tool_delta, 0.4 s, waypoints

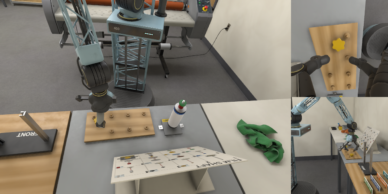R -137 631 401, 0 100 1, -2 -1 100, 54, tips 0 -40 162, 30 124 157, 0 38 165, -30 124 157. Base. Camera 701, 8 75 65, 99 -11 0

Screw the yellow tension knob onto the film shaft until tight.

R531496528t500500500i500500500m500500500r500500500 B500500500
